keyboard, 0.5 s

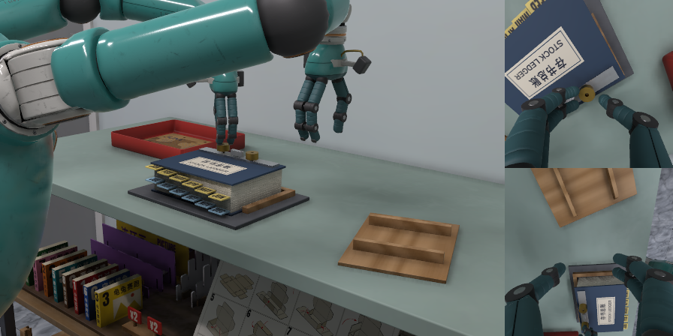R 129 233 1066, 0 100 0, -66 0 -75, 69, tips 0 -43 146, 12 43 146, -12 43 147. L -58 293 1268, 0 100 1, -23 -1 97, 28, tips 0 23 145, 12 -22 146, -12 -22 147. Base. Camera 406, 0 28 96, 100 -1 0

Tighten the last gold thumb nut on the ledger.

L> d1 q4 x5 thumb 0 -3 0 index 0 4 0 middle 0 3 0
